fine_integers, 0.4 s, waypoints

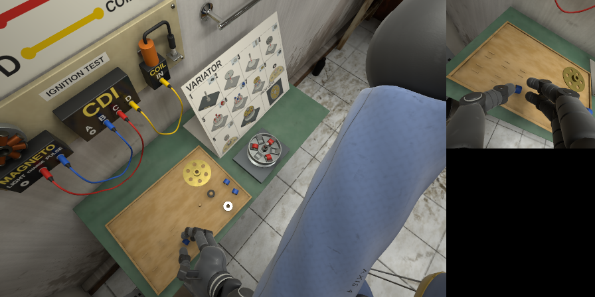R 697 192 62, 64 -1 -77, 28 -93 25, 20, tips 0 -22 176, 15 21 178, -15 20 178. Base. Camera 643 140 750, 22 -32 -92, -77 -64 4
69733,19193,6227,27704,5393,10064,1995,0,-2178,17637,1517,2084,17832,-1517,2049,17756,0,0,0

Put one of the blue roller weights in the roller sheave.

71167,19344,3827,27713,5235,10032,2075,0,-2232,17705,1517,2088,17847,-1517,2075,17828,-19,-25,-2
